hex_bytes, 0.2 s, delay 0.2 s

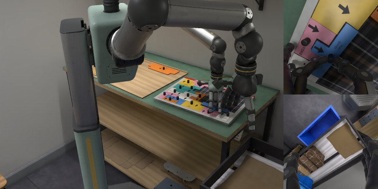R 285 534 821, 0 100 0, -20 0 98, 126, tips 0 -75 145, 23 74 147, 0 74 147, -23 74 147. L 343 826 1382, 0 100 -3, 18 3 98, 7, tips 0 13 144, 23 -78 144, 0 -12 145, -23 -83 144. Base. Camera 873, -2 48 88, 100 5 0

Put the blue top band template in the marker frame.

80080080080080080000080080080080080080080080080080080080080B7FD812800800800FFF800800800800800800800800800800800800800800800
